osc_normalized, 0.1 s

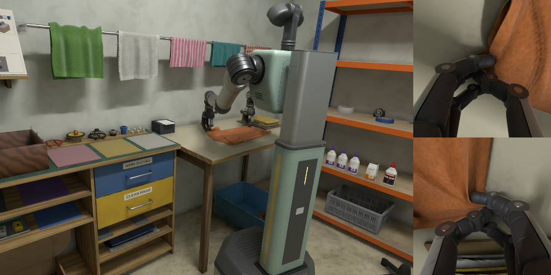R 706 -297 779, 1 1 -100, 95 30 2, 0, tips 0 6 137, 23 -4 141, 0 15 148, -23 -8 139. L 686 58 780, 1 0 -100, -95 -31 -1, 0, tips 0 -5 138, 23 6 139, 0 -14 148, -23 8 139. Base. Camera -973 927 1286, 85 -44 -29, -45 -89 6

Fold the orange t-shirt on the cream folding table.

[-0.004, 0.000, 0.017, 0.002, -0.003, -0.001, 1.00, 0.000, 0.000, 0.000, 0.000, 0.000, 0.000, 0.000, 0.000, 0.000, 0.000, 0.000, 0.000, -0.005, -0.007, 0.024, 0.000, -0.015, -0.001, 1.00, 0.000, 0.000, 0.000, 0.000, 0.011, -0.002, 0.000, 0.000, 0.000, 0.000, 0.000, 0.000, 0.000, 0.000, 0.000]
